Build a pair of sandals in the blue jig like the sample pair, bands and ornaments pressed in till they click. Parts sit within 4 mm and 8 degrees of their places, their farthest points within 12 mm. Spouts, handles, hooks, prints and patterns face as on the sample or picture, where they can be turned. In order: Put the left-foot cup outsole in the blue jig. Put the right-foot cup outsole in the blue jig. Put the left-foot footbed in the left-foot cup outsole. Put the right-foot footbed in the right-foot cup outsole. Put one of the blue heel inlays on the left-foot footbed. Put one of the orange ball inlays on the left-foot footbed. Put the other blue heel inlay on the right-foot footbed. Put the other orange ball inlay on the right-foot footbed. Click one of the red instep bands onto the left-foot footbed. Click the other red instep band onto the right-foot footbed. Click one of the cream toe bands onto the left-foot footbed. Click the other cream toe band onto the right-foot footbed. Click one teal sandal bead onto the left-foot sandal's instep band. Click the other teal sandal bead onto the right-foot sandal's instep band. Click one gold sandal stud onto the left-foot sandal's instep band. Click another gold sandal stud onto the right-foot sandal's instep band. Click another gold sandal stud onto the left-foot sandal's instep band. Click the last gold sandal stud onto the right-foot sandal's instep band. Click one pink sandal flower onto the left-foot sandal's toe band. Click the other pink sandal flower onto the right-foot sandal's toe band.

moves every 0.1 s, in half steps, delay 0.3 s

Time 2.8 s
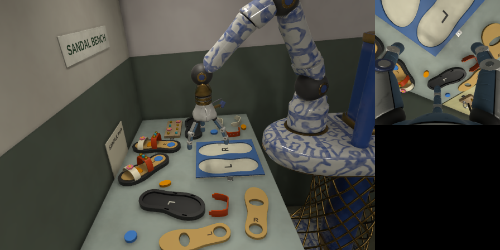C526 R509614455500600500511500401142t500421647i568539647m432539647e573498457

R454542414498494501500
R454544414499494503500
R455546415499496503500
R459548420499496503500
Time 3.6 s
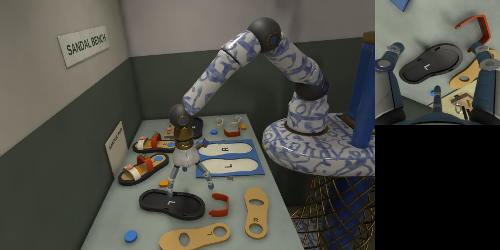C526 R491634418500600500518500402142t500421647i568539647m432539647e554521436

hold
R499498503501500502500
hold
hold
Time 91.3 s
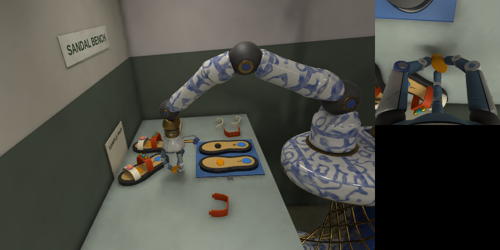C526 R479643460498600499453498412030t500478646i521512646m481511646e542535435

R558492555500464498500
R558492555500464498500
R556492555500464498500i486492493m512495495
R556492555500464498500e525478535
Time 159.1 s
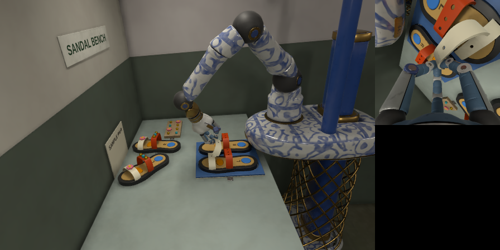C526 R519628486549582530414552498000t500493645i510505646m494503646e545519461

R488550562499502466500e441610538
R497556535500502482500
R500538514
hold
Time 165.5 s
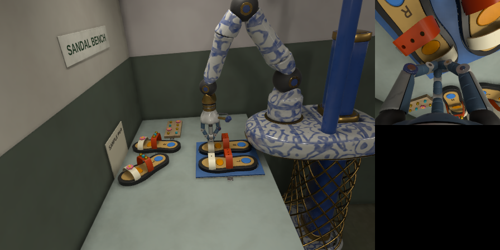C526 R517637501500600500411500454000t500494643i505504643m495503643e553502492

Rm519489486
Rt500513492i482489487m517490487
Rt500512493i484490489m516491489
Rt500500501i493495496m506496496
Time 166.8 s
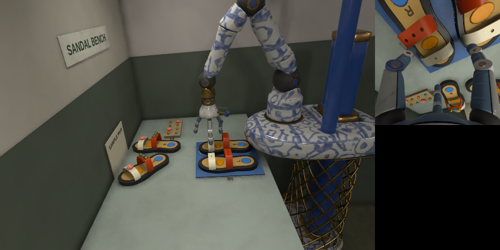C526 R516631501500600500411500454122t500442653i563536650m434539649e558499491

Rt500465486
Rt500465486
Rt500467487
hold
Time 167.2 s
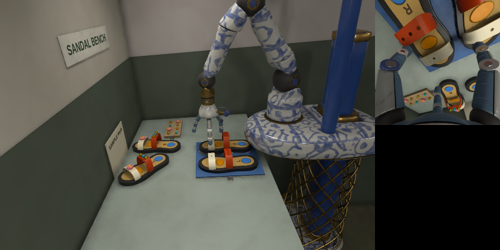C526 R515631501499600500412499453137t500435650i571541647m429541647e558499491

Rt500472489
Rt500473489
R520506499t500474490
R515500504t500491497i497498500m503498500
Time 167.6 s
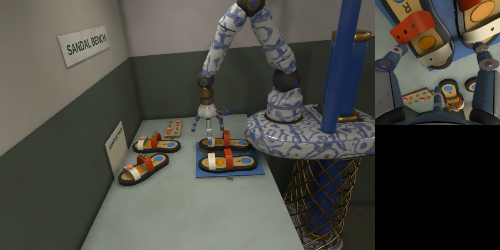C526 R515630501500600501412501452142t500428647i571541647m429541647e558499490

R500490518t500503499i492495500m508495500
R484486530t500508500i490494500m510494500
R469490537t500510501i490494500m509494500
R466498535t500507500i490494499m509495499
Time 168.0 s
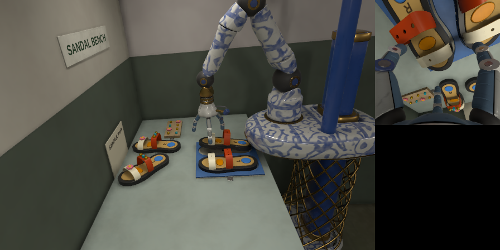C526 R515629502501600501412502452141t500426647i570541647m430541647e558499490

R468504535t500505500i490494500m509495500
R468506535t500504500i490494500m509495500
R466508535t500505500i489494500m510494500
R466508533t500507500i490494500m510494500
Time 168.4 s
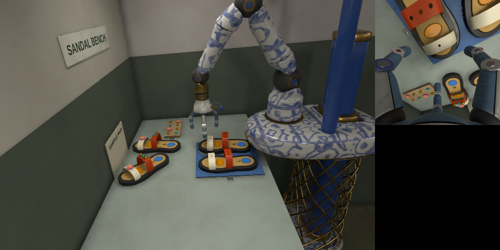C526 R509628509501600500411500454113t500435647i555532647m444532647e556500494

R468508533t500508500i490494499m510494500
R468510535t500508500i490494495m510494497e473520508
R468510535t500508500i489494491m510494493
R468510533t500508500i489494488m510494489
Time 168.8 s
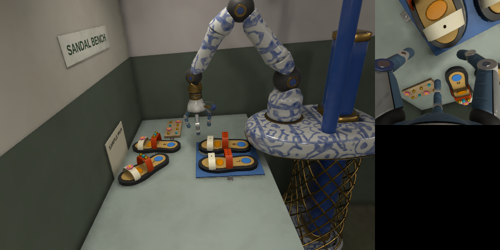C526 R502630517501600500411500454090t500442647i543525647m455526647e550503497

R468508535t500510498i490494491m510494489
R468508535t500512492i491495494m510494492
R468510535t500512489i491495498m509495496
R468510535t500512489i495497500m508495499
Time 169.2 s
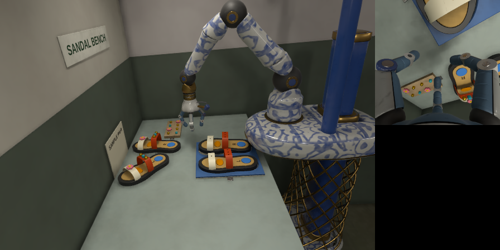C526 R495632524500600500411500454062t500453647i529517636m469518638e544508500

R468510533t500510493i496497500m505497500
R468510533t500508497i497498500m504498500
R468510533t500506499
R468510535t500505500
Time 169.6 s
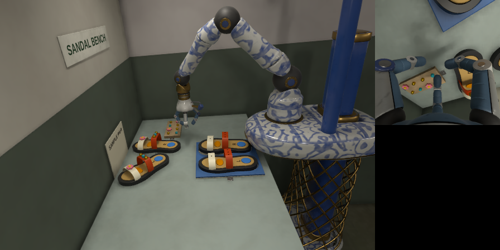C526 R488634532500600500411500454037t500469635i520512633m479512633e539513504

R470512534500500500500t500504500
R470514532t500504499i498499499m502499499
R473512528t500501500i500501500m500499500
R479512523t500501500i500501500m499500500
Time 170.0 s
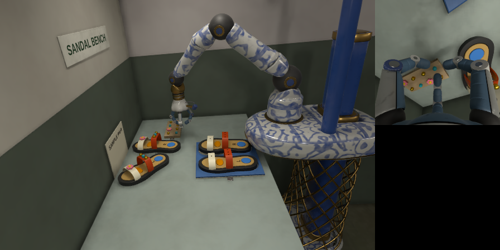C526 R481636539501600499411500454027t500476633i518510633m482510633e534519508

R484512518t500501500i501500500m499500500
R486514514
R489518512
R493518507
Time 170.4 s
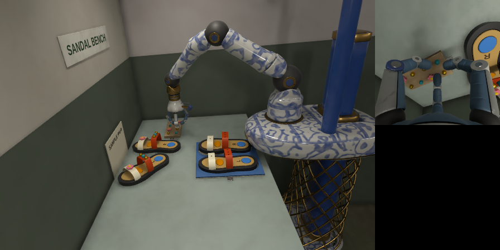C526 R476639544501600499411500454025t500479633i517511632m482510632e530525512

hold
R498502500
hold
hold
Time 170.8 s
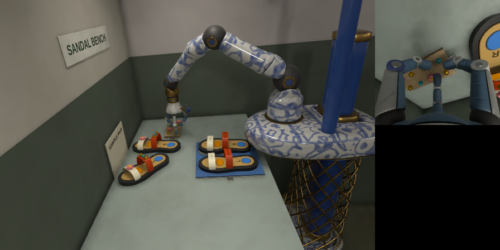C526 R474643547501600499411500454025t500480632i518510632m482510632e528529514

R494506501
R490516501500500502500
R494534501
R498546500t500502500i498499500m502499500
R500536500t500502499i497499499m502499499
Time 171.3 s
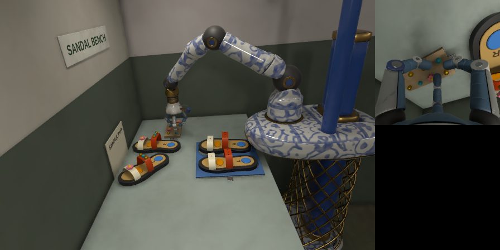C526 R473643547500600499411500454025t500480632i518510632m482510632e527529514

R500518500t500502500i498500500m502500500
Rt500501499i498499499m502499499
Rt500503499i496497498m505497498
Rt500500501i499499500m501500500
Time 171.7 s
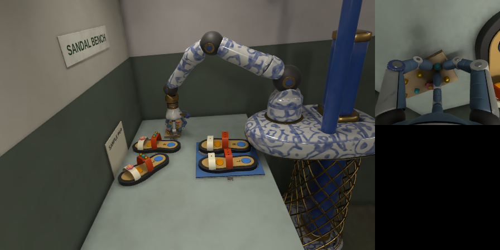C526 R472651547500600499411500454022t500481632i517509632m483509632e525534515

Rt500502500i497498499m502499499
Rt500503501i498499502m502499502
Rt500504500i497499501
Rt500504500i497498501m503498501
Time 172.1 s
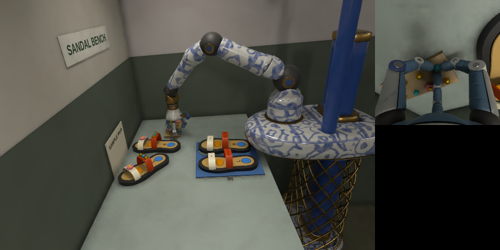C526 R472652547500600499411499454017t500483632i514508631m486508631e524535516

Rt500504500i496498500m504497500
Rt500499500i499500499m501499499
Rt500502498i497498497m504498497
Rt500504497i494496495m507496495
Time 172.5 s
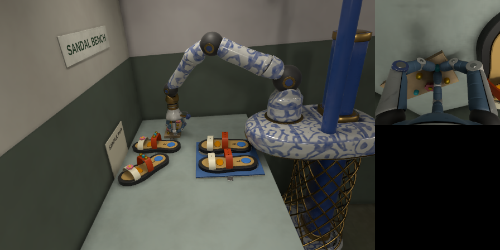C526 R472652547500600500411499454011t500487632i511507633m488507633e524535516

Rt500505497
Rt500503498i495497497m504498497
Ri496498497
hold
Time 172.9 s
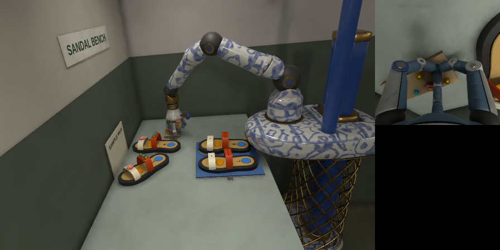C526 R472652547500600500411499454009t500487632i511506632m489506632e524535516

Rt500502499i497498498m503498498
hold
R500498500
R500488500
R501476496
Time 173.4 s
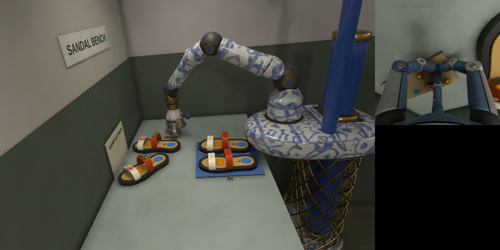C526 R472652547500600500411499454009t500487632i511506632m489506632e524535516

R511464478
R520456455e521454461
R531460429
R540472410
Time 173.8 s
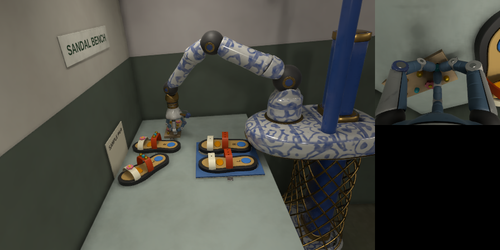C526 R472649546499600500411499454009t500487632i511506632m489506632e525533515

R545478403
R545482401
R543484399
R543484399
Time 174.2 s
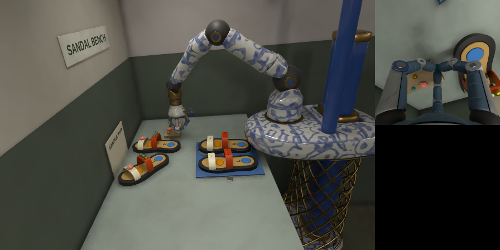C526 R477642535499600500411499454009t500487632i511506632m489506632e531522505

R545484401500498498500
R545484401
R543484401
R543484399
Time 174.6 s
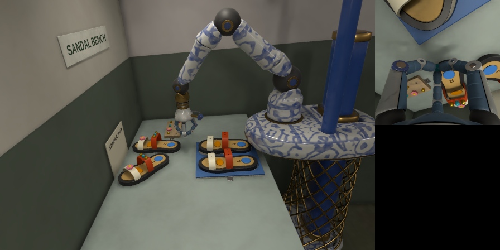C526 R487638513499600500411499454009t500487632i511506632m489506632e539513493

R543484399e541482448
R543484399t500503498e542484450
R543484399e542486456
R543484401e543488460
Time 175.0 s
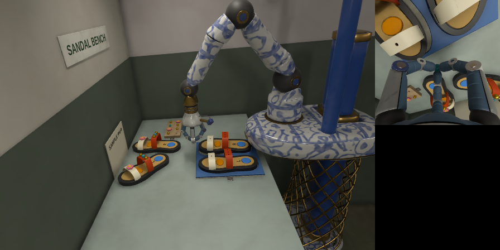C526 R498634489499600500412500453009t500487632i511506632m489506632e548507483

R543484401e541490462
R543486401498498498500e540492464
R543488401
R541494404
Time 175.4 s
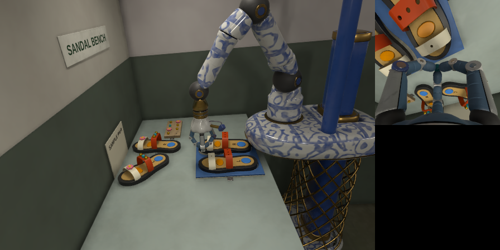C526 R508631467500600500412500453009t500487632i511506632m489506632e558504472

R534506421
R525518444
R512514472
hold
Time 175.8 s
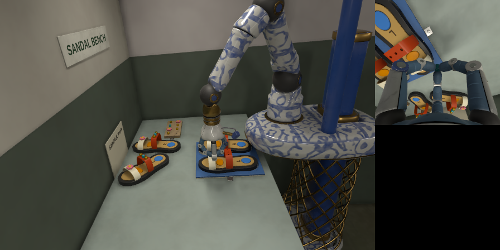C526 R518628446500600500412500453009t500487632i511506632m489506632e566503464

hold
hold
R500500500
hold
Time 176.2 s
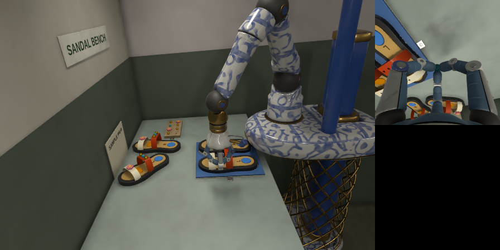C526 R521631438501600500412500452009t500487632i511506632m489506632e567505460

B499497500
B496489500
B492478500
B488468500
B486462500
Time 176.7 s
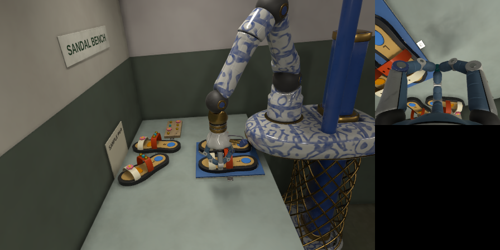C526 R521631438501600499412500452009t500487632i511506632m489506632e567505461

B485459500
B486460500
B487465500
B490474500
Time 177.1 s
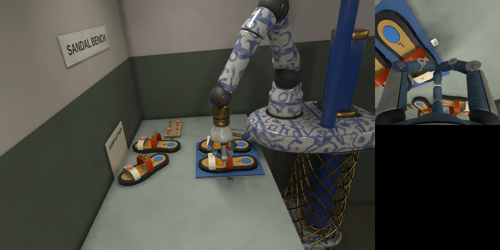C526 R526631451501600499412500452009t500487632i511506632m489506632e572505473

B494484500
hold
hold
hold
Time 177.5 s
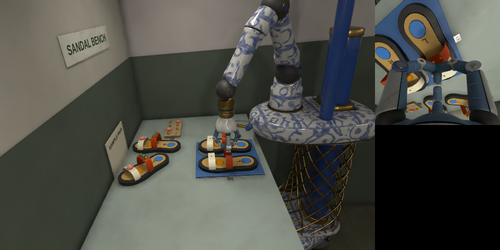C526 R532631466501600499412500452009t500487632i511506632m489506632e578505488

hold
hold
hold
R500502498
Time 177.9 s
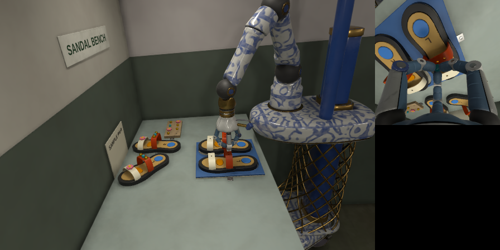C526 R533631467501600499412500452009t500487632i511506632m489506632e578505489

R498504498
hold
hold
hold
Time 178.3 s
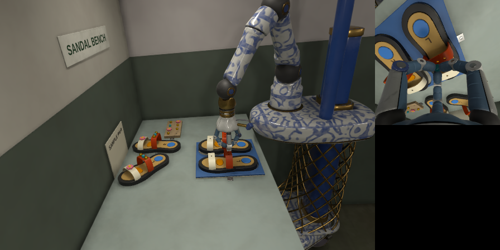C526 R533631467501600499412500452009t500487632i511506632m489506632e578505489

R500506500500498502500
R500514502
R502516502
R500514500
R500508500
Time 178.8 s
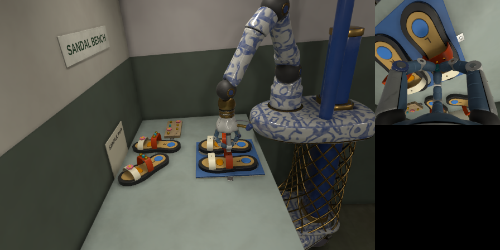C526 R532632467500600499412500452009t500487632i511506632m489506632e578505489

R500502500
hold
hold
R500510500m502498498
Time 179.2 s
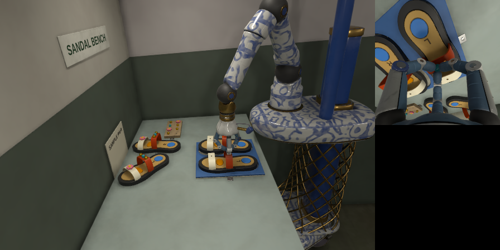C526 R532635467500600500412500452009t500487632i511506632m489506632e576507487

R500520500
R500522500
R500526502m503498499
R500526502i495497498m505497498
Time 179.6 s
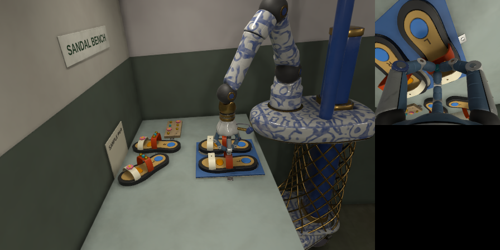C526 R532635467500600500412500452009t500487632i511506632m489506632e576507487

R500522500i496498499m504498499
R500508500t500501500i498499500m502499500
R500496500t500499501i500500501m500500501
R500494502i501501500m499501500
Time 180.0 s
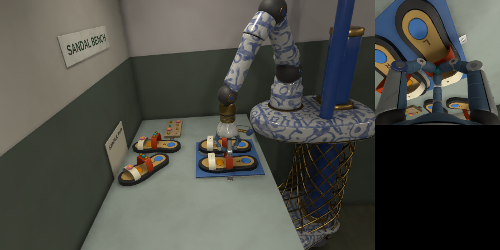C526 R533637467499600499412499452010t500487629i511506630m489506630e575508487

R500496502t500498500i502501500m498501500
R500496500t500497500i502501500m498501500
R500494500t500496500i503502500m497502500
R500490500t500497501i504502501m496502501
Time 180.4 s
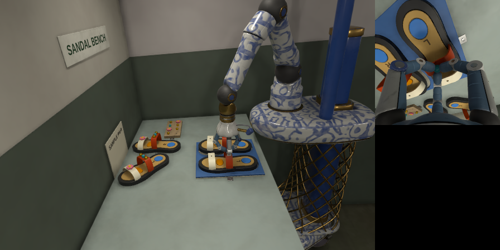C526 R533636467500600499412500452011t500486630i511507630m488507631e575507487

R500488500t500497501i504502501
R500492500t500498502i503502502m497502502
Rt500498501
Rt500499501
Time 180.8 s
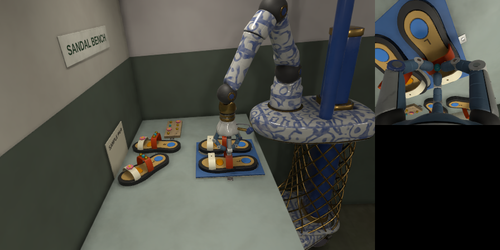C526 R533635467500600500412500452019t500482630i515508630m485509631e576507488

hold
R499496504
R488484518500498500500
R475474538500494500500
R460480562500492500500
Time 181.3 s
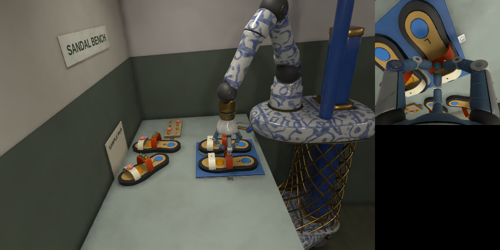C526 R533634467500600500412500452025t500479632i517510632m483510632e577506488

R448492578500490500500
R441500587502488500500
R439504589502488500500
R441506589500488500500
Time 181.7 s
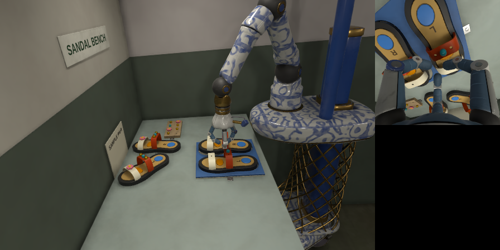C526 R527630475500600499414499449025t500479632i517510632m483510632e575504493

R441508589500488500500e458514534
R441506587500488500500
R441506587500488500500
R441506589500488502500
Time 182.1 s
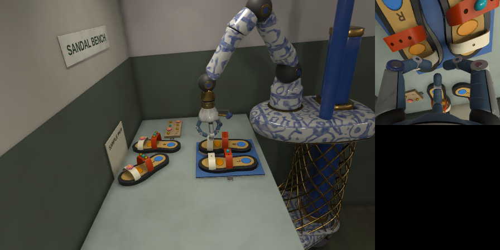C526 R514631494500600500419500441025t500479632i517510632m483510632e566506502

R441506589502488502500
R443506586502488502500
R443508584500488500500
R441508587500488502500
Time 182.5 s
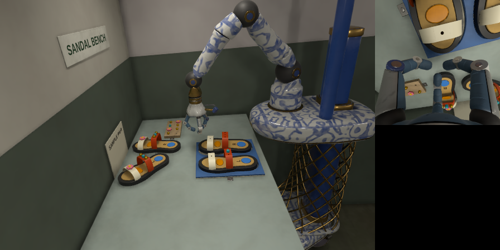C526 R501632513500600499425500434025t500479632i517510632m483510632e556510511

R441506589500488502500
R441506587500488502500
R441506587500488502500e463546541
R441506587502488502500e465550543
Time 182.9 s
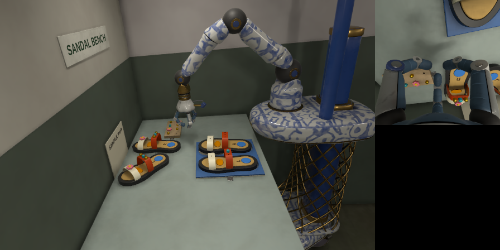C526 R488634532500600499432500427025t500479632i517510632m483510632e547516521

R441508587502488502500e466556549
R443512586500490500500
R444516580500490502500
R456524564500490502500
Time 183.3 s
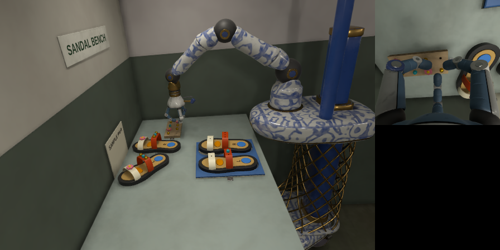C526 R477635548500600499438500422025t500479632i517510632m483510632e539526531

R470528544
R485520522500498502500
hold
R498498498
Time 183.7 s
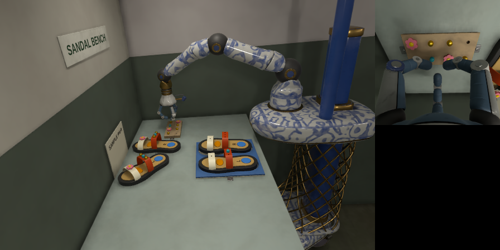C526 R465638566500600500444500417025t500479632i517510632m483510632e533541543

hold
hold
R500512500
R502526498500500502500
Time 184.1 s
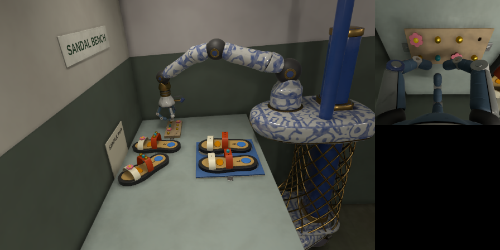C526 R462641571500600499446500416025t500479632i517510632m483510632e532545545

R500542498
R500546500t500503500i498499500m502499500
R500536500t500502499i498499499m502498499
R500518500t500502500i499499500m501499500
